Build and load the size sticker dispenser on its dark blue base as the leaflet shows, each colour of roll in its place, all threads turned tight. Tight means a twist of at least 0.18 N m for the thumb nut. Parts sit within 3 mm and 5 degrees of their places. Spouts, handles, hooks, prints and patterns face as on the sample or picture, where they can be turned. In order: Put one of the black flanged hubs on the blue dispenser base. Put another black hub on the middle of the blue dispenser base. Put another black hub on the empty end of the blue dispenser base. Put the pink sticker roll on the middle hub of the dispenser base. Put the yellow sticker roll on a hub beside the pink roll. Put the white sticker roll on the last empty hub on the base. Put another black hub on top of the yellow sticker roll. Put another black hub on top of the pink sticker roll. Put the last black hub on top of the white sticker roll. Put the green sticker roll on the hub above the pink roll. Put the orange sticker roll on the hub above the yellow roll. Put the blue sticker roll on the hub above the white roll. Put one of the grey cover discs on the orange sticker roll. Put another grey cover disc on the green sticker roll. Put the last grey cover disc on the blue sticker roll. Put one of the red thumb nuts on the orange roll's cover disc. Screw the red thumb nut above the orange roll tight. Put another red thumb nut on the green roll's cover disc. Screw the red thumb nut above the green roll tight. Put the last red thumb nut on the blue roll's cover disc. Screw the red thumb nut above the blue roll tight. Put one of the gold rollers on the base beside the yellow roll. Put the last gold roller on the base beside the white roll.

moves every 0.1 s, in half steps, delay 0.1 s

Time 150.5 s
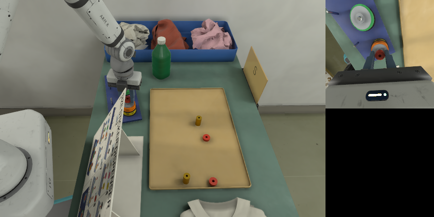C548 R467661405500600500599500484026e435524368

R498500499
R498500499500508500500
R498500499500542500500
R498500499500582500500
R498500499500606500500
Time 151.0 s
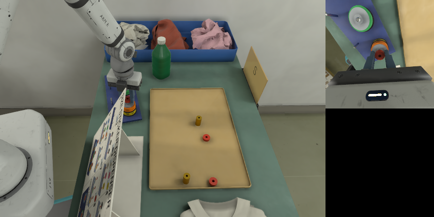C548 R467661405500600501597500474026e435524368

R498500499500612500500
R498500499500614500500
R498500499500614500500
R498500499500614500500
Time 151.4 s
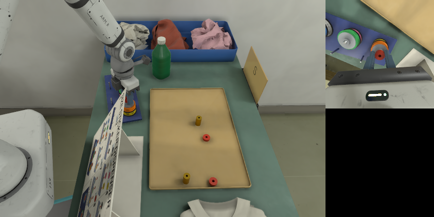C548 R467661405500600501553500415026e435524368

R497500501500612500500
R497500501500612500500
R497500501500612500500
R497500501500614500500
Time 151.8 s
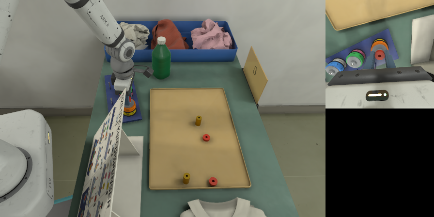C548 R467661405500600501488501401026e435524368

R497500501500614500500
R497500501500612500500
R497500501500612500500
R499500502500612500500
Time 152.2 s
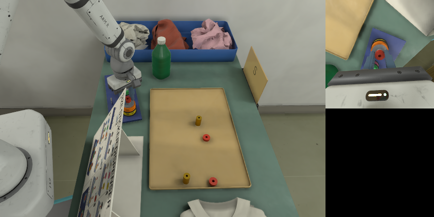C548 R467661405500600501422501438026e435524368

R499500502500614500500
R499500502500614500500
R499500502500606500500
R499500502500570500500
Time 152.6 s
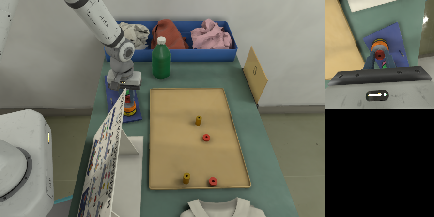C548 R467661405500600501402500520026e435524368

hold
hold
hold
R499500502500500500511
hold
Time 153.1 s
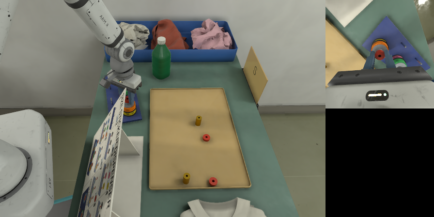C548 R467662405501600500412500548026e435524368

hold
hold
hold
hold
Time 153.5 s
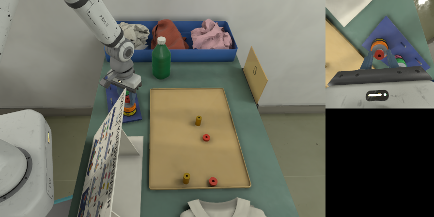C548 R467662405501600500412500548037e435524368

R500500500500478500500
R500500500500436500500
R500500500500404500500
R500500500500390500500
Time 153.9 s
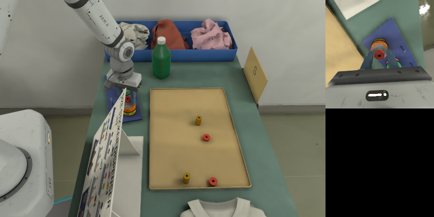C548 R467662405501600501403500522037e435524368

R500500500500388500500
R500500500500388500500
R500498500500390500500
R500498500500390500500
